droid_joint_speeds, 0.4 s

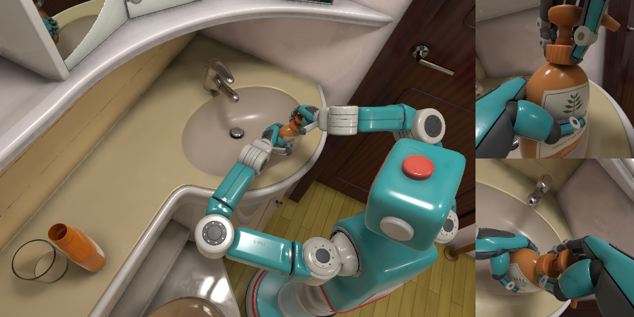R joints 129 11 -86 92 -101 85 -92, 383 63 996, 8 18 -98, 100 -3 8, 23, tips 9 17 81, 15 49 83, 3 50 82, -8 45 80, -18 46 72. L joints 96 66 -84 116 97 -23 44, 392 69 930, 1 -78 -62, -94 21 -28, 35, tips 20 -7 81, 13 -53 82, 2 -51 83, -10 -49 80, -18 -47 72. Torso joints 225. Camera 6 412 1630, 44 -24 -87, -31 -94 10

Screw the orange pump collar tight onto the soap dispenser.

[0.03, -0.23, -0.08, -0.33, 0.02, 0.24, 0.44, 0.88, 0.000, 0.000, 0.000, 0.000, 0.000, 0.000, 0.000, 0.000, 0.000, 0.000, 0.000, 0.000, 0.000, 0.000, 0.000, -0.46, -0.04, 0.42, 0.47, -2.44, -0.61, 2.29, 0.68, 0.000, 0.000, 0.000, 0.000, 0.000, 0.000, 0.000, 0.000, 0.000, 0.000, 0.000, 0.000, -0.004, -0.002, 0.000, 0.000]
